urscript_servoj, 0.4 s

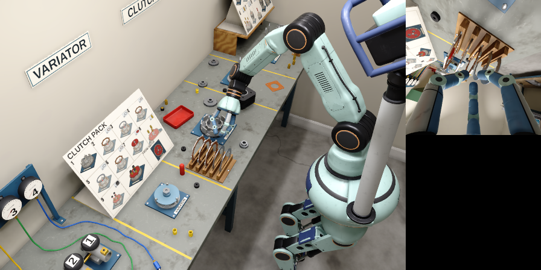R joints 21 28 110 55 62 128, 445 4 131, 11 70 -71, -99 16 1, 19, tips 0 -18 146, 15 9 146, -15 9 146. Torso joints 268. Base. Camera 191 969 1111, 23 -67 -71, -95 -33 0
servoj([0.3729, 0.4953, 1.9134, 0.9653, 1.0846, 2.2367])
rq_move(222)
set_thumb([0.000, -0.018, 0.146])
set_index([0.015, 0.009, 0.146])
set_middle([-0.015, 0.009, 0.146])
set_torso([0.268])
set_base([0.000, 0.000, 0.0000])

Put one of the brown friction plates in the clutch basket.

servoj([0.3161, 0.5335, 1.9377, 1.0343, 1.0165, 2.2001])
rq_move(221)
set_index([0.015, 0.009, 0.147])
set_middle([-0.015, 0.009, 0.147])
